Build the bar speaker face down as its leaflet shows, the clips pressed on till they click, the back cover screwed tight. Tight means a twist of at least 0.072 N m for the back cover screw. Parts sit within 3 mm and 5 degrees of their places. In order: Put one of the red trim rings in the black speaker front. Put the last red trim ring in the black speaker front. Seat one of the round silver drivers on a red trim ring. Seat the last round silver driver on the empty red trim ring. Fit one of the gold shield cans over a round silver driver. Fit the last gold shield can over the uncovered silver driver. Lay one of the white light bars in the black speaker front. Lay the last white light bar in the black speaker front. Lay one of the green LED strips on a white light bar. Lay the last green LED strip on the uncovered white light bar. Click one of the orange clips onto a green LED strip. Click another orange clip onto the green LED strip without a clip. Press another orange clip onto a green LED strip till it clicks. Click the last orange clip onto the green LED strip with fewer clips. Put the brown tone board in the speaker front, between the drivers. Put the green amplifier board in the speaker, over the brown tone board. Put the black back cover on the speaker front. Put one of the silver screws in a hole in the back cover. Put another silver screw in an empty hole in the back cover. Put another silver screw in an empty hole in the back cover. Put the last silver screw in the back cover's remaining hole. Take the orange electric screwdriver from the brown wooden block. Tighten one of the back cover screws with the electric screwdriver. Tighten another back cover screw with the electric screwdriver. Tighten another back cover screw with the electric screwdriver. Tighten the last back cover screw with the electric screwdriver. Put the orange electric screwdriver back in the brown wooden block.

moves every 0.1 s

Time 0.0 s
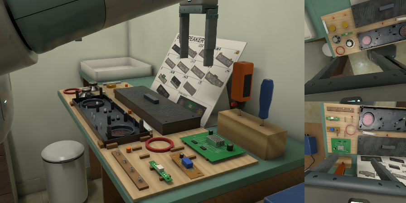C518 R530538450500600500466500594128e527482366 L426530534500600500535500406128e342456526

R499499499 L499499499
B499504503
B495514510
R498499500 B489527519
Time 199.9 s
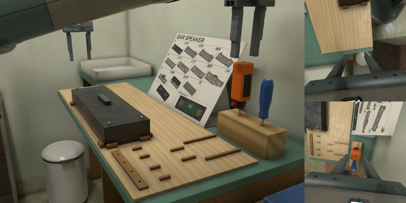C518 R562534443499600500590501543058e506485381 L417559584501600500410500456070e332506586

R500499498
hold
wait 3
R498499500
hold
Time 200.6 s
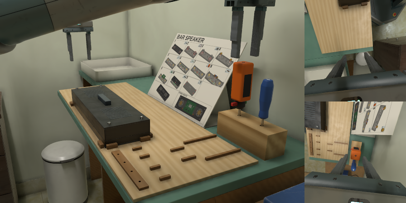C518 R562534443500600500590500543058e506485381 L417559584501600500410500456070e332506586

hold
hold
hold
R500517501
R501535503
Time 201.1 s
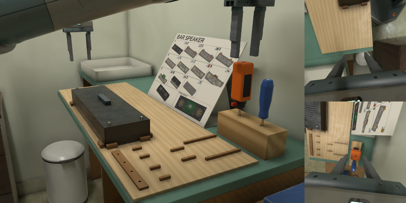C518 R562534444500600500590500543058e507486381 L417559584501600500410500456070e332506586

R501553502
R501560501
R500555499
R499544498
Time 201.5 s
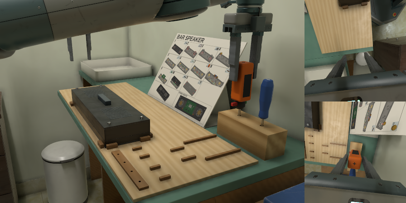C518 R563554444500600500590501543058e509496379 L417559584501600500410500456070e332506586

R499527499
hold
hold
hold
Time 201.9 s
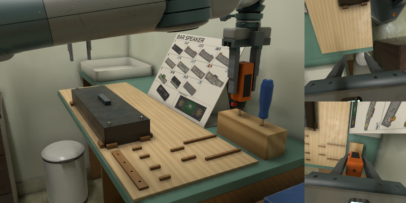C518 R563559445500600500590500543058e509498378 L417559584501600500410500456070e332506586

hold
R499499499500499499467
hold
hold
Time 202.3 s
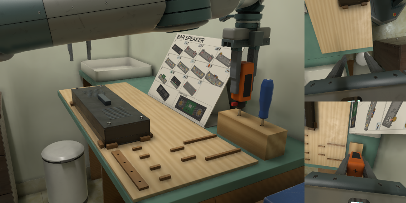C518 R562559445500600500590500543042e509498378 L417559584501600500410500456070e332506586

hold
R499496499
R499482499
R500465499
R499447499500501500500
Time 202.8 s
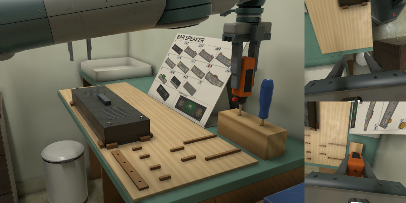C518 R563553444500600500590500543042e509496378 L417559584500600500410500456070e332506586

R496437499e494468516
R483442498e494470504
R467453497e494476488
R449471495500500501500e496486474
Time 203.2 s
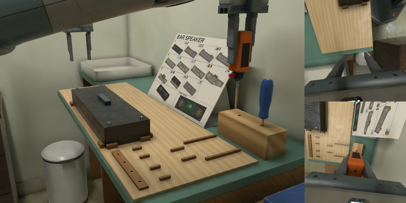C518 R555536444501600500590499543042e507486375 L417559584501600500410500456070e332506586

R436486494e497494466
R428496493e497498464
R425501493e497501467
R423502494e496500471
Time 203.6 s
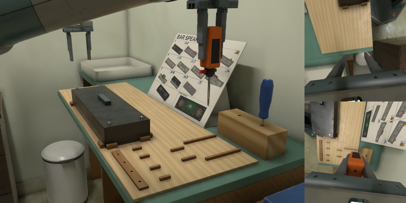C518 R536535443501600500590499543042e506485366 L417559584501600500410500456070e332506586

R423503494e496499476
R423504494
R423503493
R425503493
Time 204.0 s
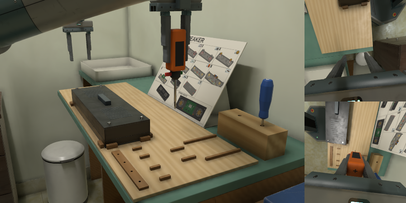C518 R512536441501600500590499543042e504485359 L417559584501600500410500456070e332506586

R429503494
R441503494
R453502495
R471501497
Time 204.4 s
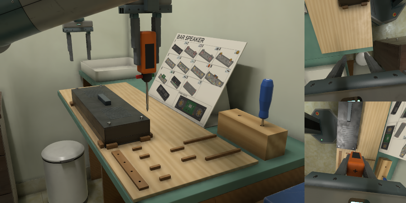C518 R494537440501600500590500543042e504484357 L417559584501600500410500456070e332506586

hold
R493499499
hold
hold
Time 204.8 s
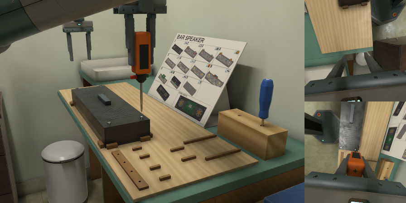C518 R492538440500600500590500543042e504483357 L417559584501600500410500456070e332506586

hold
R499502500e500499500
R500506500501500500500
R500510500
R500511499
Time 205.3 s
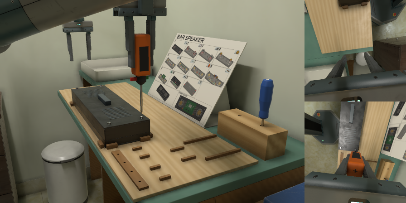C518 R492540440500600500590500543042e504484356 L417559584501600500410500456070e332506586

R499511499
R499510499
R499507499
hold
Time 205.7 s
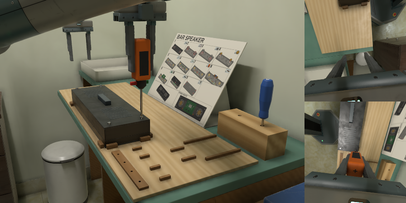C518 R491542440500600500590500543042e504485356 L417559584501600500410501456070e332506586

hold
hold
hold
hold
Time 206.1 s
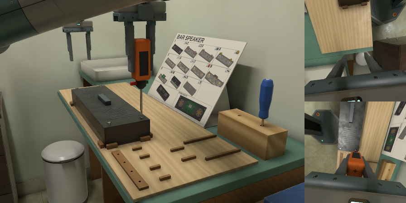C518 R491542440500600500590500543042e504485357 L417559584501600500410500456070e333506586

hold
hold
R500505499
hold
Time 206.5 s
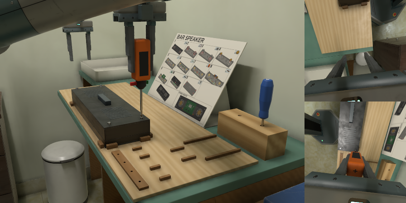C518 R491542440500600500590500543042e504485357 L417559584501600500410500456070e333506586

hold
R500505498
hold
hold
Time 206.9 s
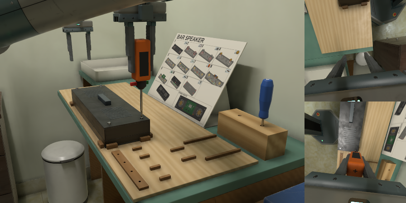C518 R491542440500600500590500543042e504485356 L417559584501600500410500456070e333506586

R500505499
hold
hold
hold
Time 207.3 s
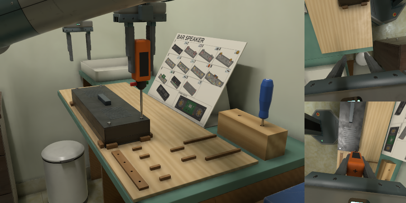C518 R492543440500600500590500543042e504486356 L417559584501600500410500456070e333506586

hold
hold
hold
hold
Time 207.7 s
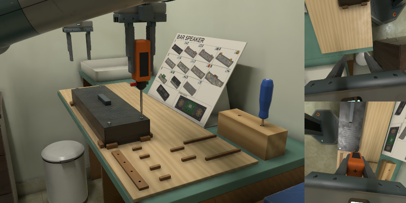C518 R492543440500600500590500543042e504486356 L417559584501600500410500456070e333506586

R499505499
hold
hold
hold
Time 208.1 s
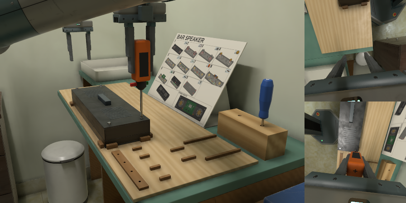C518 R491543440500600500590500543042e504486357 L417559584501600500410501456070e333506586

hold
hold
hold
hold
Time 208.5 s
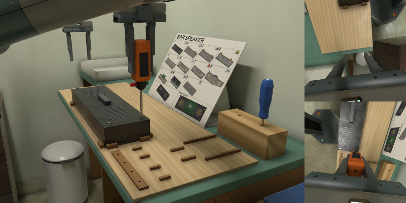C518 R491543440500600500590500544042e504486357 L417559584501600500410500456070e333506586

hold
R500505499
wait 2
R500502499
R500500498501501500500
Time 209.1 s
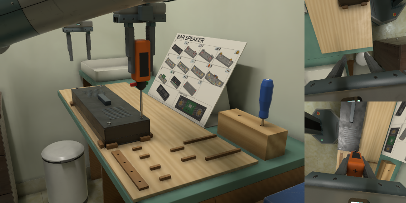C518 R491543440500600500590500544042e504486357 L417559584501600500410500456070e333506586

R500499498501497500500
R500499499501494500500
R500495499500493500500
R499492499500494499500
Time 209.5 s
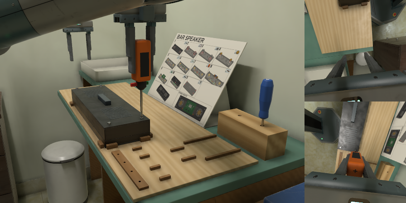C518 R492543440499600501587500549042e504486356 L417559584501600500410500456070e332506586

R499491499500496499500
hold
hold
hold
hold
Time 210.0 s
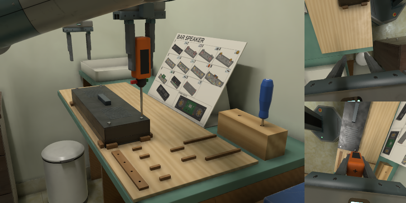C518 R492541440500600501586500551042e504485356 L417559584501600500410500456070e332506586

R496490497500505500500
R490484495500510500500
R476484488e495487493
R462490481500506500500e495490489
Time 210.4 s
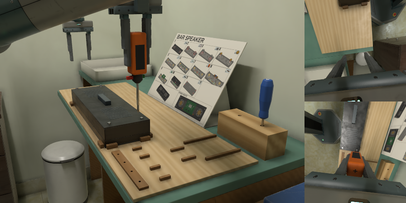C518 R488537438500600501590499545042e503483356 L417559584501600500410500456070e332506586

R453496476e494490487
R451499475
R458500479
R467501483
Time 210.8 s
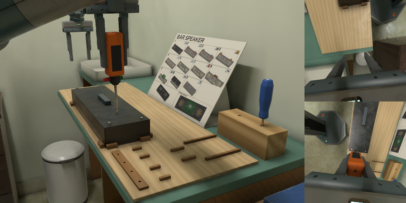C518 R473537432501600501590499543042e501480352 L417559584501600500410500456070e332506586

R480500489
R489500494
hold
hold
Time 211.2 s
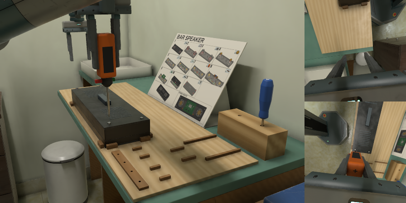C518 R470538430500600501590500543042e501480351 L417559584501600500410500456070e332506586

hold
hold
R499502499
R500506500
R500510500
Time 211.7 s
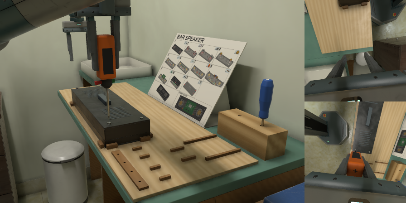C518 R470539430500600500590500543042e501480351 L417559584501600500410500456070e332506586

R500511499
R499511499
R499510499
R499507499
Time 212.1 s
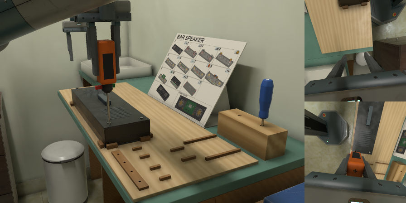C518 R470542430500600500590500543042e502482351 L417559584501600500410501456070e332506586

hold
hold
hold
hold
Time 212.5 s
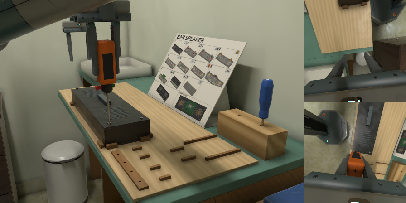C518 R470542430500600500590500543042e502482352 L417559584501600500410500456070e333506586

hold
hold
hold
R500506499
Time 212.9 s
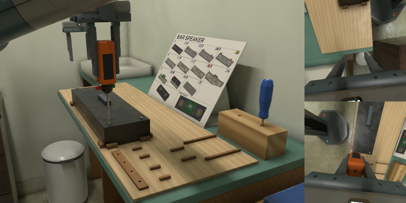C518 R470542430500600500590500543042e502482352 L417559584501600500410500456070e333506586

hold
hold
hold
hold
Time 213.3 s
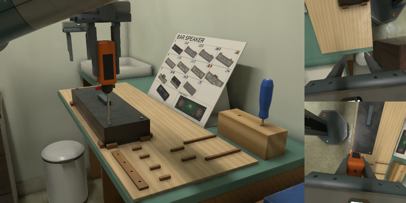C518 R470542430500600500590500543042e502482352 L417559584501600500410500456070e333506586

hold
hold
hold
R500505499
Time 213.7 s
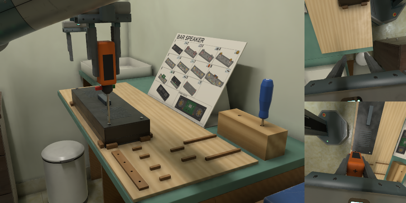C518 R470543430500600500590500543042e502482352 L417559584501600500410500456070e333506586

hold
R500505499
hold
hold
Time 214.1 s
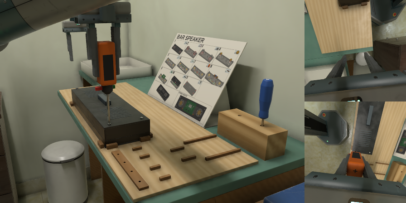C518 R470543430500600500590500543042e502482352 L417559584501600500410501456070e333506586

hold
R500504499
hold
hold
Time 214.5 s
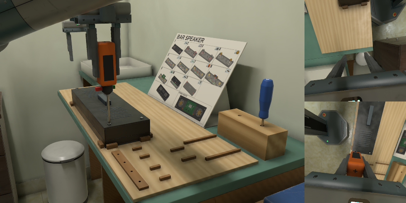C518 R470543430500600500590500544042e502483352 L417559584501600500410500456070e333506586

hold
hold
R500505499
hold
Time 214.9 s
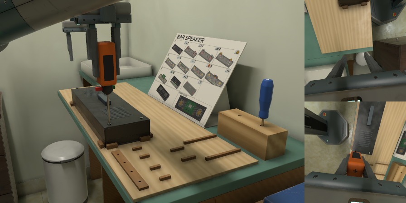C518 R470543430500600500589500545042e502483352 L417559584501600500410500456070e333506586

hold
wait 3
R500502499
R500500499
R500499499501498500500
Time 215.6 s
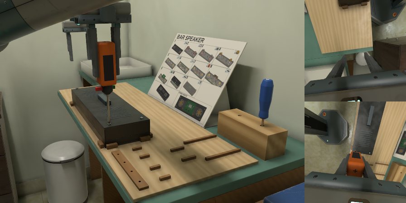C518 R470543430500600500589500545042e502483352 L417559584501600500410500456070e333506586

R500499499501494500500
R499495499501493500500e499498499
R499492499500494500500e499495500
R499491499500496500500
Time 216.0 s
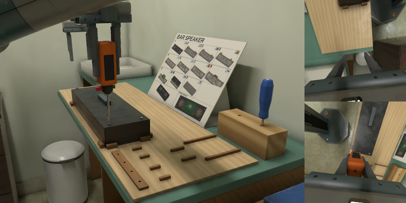C518 R470542430500600501587500550042e502482351 L417559584501600500410500456070e333506586

hold
hold
hold
hold
R497489504500505500500
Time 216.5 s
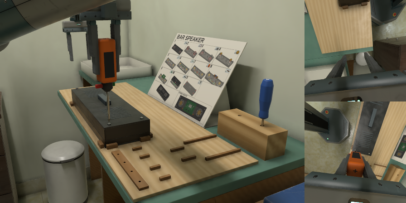C518 R470541430500600500586500552042e502481351 L417559584501600500410500456070e332506586

R493482511500510500500
R485482528500510500500
R477489544
R471495557e502478571
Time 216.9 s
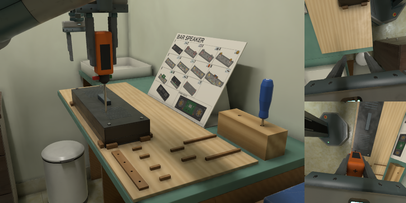C518 R466537437499600500590500544042e502477360 L417559584501600500410500456070e332506586

R468499563e499480578
R467499565e495482579
R466500565e491486579
R466500565e488490577
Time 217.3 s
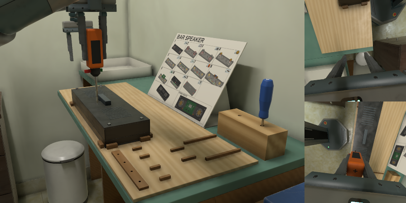C518 R455537460500600499590501543042e500469391 L417559584501600500410500456070e332506586

R466500565e483492576
R467500566e480494573
R467500566
R467500566
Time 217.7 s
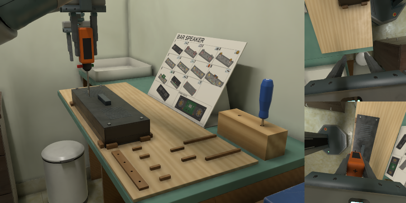C518 R446537479499600499590501543042e495467409 L417559584501600500410500456070e332506586

R467500565
R467500565
R468500565
R468500563
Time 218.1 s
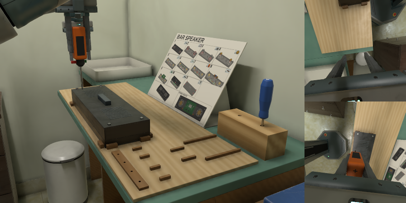C518 R435537502499600499590501543042e482468435 L417559584501600500410500456070e333506586

R470499559e462503553
R475499549
R481499538
R489498523
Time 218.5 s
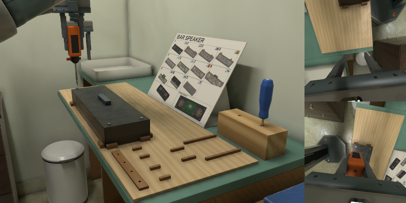C518 R428538517499600499590501543042e474468446 L417559584501600500410500456070e333506586

R495498511
hold
hold
hold
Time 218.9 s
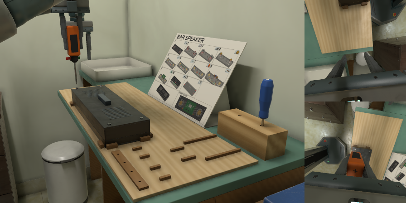C518 R427538520499600500590500543042e473469448 L417559584501600500410500457070e333506586

hold
R499502499
R499506499501500499500
R499509498
R499510498
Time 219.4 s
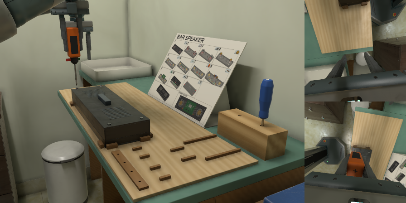C518 R426540520500600501590500543042e473469448 L417559584501600500410500456070e333506586

R499510498
R500510499
R500507499
R500506499
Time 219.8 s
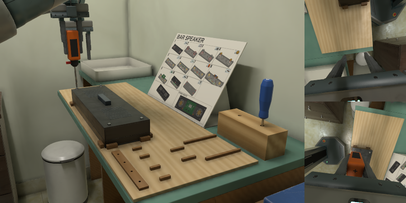C518 R426542520500600501590499543042e473471449 L417559584501600500410501456070e333506586

hold
hold
hold
R500506499
